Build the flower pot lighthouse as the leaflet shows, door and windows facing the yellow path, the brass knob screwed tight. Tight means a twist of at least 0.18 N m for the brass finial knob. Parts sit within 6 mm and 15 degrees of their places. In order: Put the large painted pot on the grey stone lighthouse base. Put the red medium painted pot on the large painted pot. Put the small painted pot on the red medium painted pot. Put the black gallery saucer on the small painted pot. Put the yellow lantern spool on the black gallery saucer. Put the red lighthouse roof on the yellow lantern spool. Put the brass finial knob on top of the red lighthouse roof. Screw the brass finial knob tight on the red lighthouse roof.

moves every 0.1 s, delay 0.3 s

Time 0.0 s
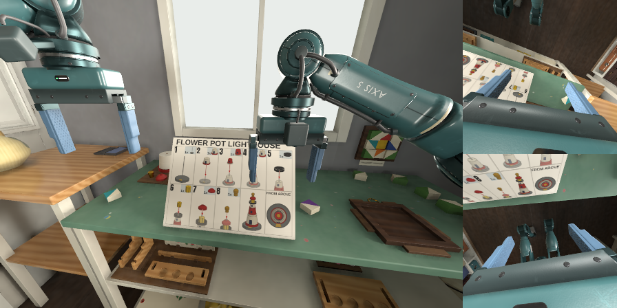C522 R527539321500600500600500499110e590518297 L441523319501600501400501501110e391502274 E500521

hold
R500498500 L500498500
R500494500e500494500 L500494500e500494500
R500489500e500488500 L500489500e500488500
R500483500e500483500 L500483500e500483500
R500479500e500480500 L500478500e501480500
R500475500e499477500 L500475500e501478500
R500476500e499478500 L500477500e501478500
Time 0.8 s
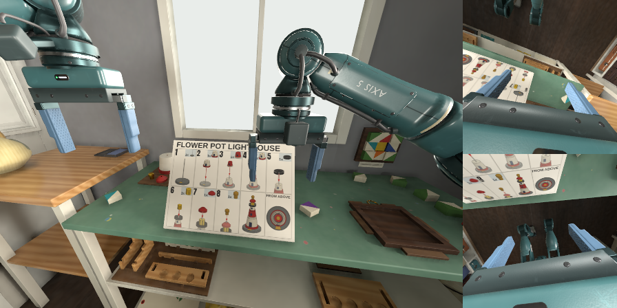C522 R527539321500600500600500499110e589519297 L441522319501600501400501501110e392503274 E500521

R500478500e500479500 L500479500e500479500
R500480500e500480500 L500480500e500480500
R500480500e500480500 L500479500e500480500
R500479500e500479500 L500479500e500480500
R500480500e500480500 L500481500e500480500
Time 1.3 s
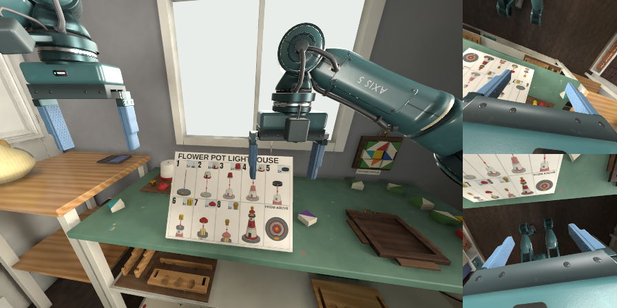C522 R527537321500600500600500499110e589518297 L441521319501600501400501502110e392501274 E500521

R500481500e500480500 L500481500e500480500
R500481500e500480500 L500480500e500480500
R500481500e500480500 L500480500e500480500
R500480500e500480500 L500480500e500480500
R500480500e500480500 L500481500e500480500
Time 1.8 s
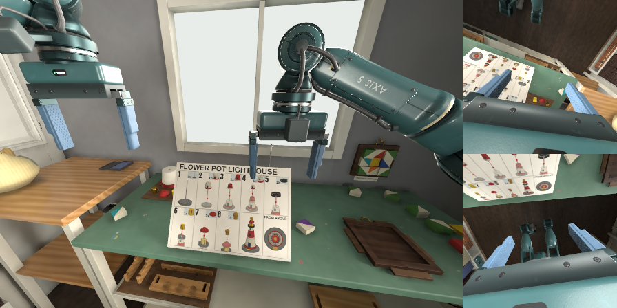C522 R527537321500600500600500499110e589517297 L441521319501600501400501501110e392501274 E500521

R500480500e500481500 L500480500e500480500
R500480500e500480500 L500480500e500480500
R500481500e500480500 L500481500e500480500
R500481500e500481500 L500481500e500481500
R500483500e501482500 L500483500e499482500
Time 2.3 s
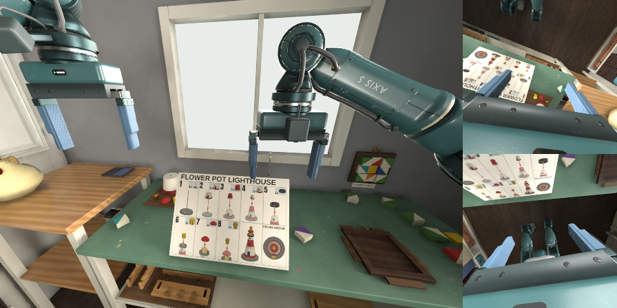C522 R527537321500600500600500499110e589517297 L441521319501600501400501501110e392501274 E500521

R500488500e502484501 L500488500e497484500
R500494500 L500494500e498490500
hold
hold
hold
